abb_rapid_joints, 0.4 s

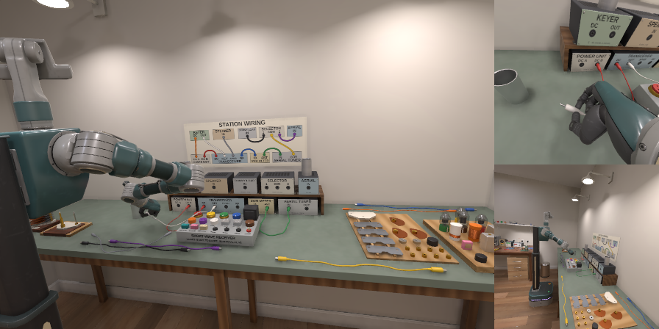R joints 61 26 -99 107 15 -78 136, 510 44 53, 20 40 -89, 85 -52 -4, 0, tips 18 36 106, 19 56 108, 7 46 61, -10 42 55, -22 42 50. Torso joints 773. Base. Camera -470 -698 529, 96 21 -21, 20 -98 -6
MoveAbsJ [61.3,26.4,-98.5,107.1,15.3,-78.4,135.6], vmax, fine, tool0;
g_MoveTo 0.1;
Set_thumb [17.8,35.8,105.8];
Set_index [18.6,56.0,107.7];
Set_middle [6.8,45.8,61.2];
Set_ring [-9.7,42.1,54.8];
Set_little [-22.1,42.4,49.7];
Set_torso [772.5];
Set_base [0.0,0.0,0.0];

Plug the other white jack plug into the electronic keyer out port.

MoveAbsJ [64.3,24.2,-87.4,103.0,29.3,-92.7,144.5], vmax, fine, tool0;
g_MoveTo 0.0;
Set_thumb [19.8,54.7,93.6];
Set_index [22.6,36.9,93.6];
Set_middle [6.8,44.8,62.2];
Set_ring [-9.8,43.5,55.6];
Set_little [-22.1,42.4,50.7];
Set_base [0.2,0.1,0.0];
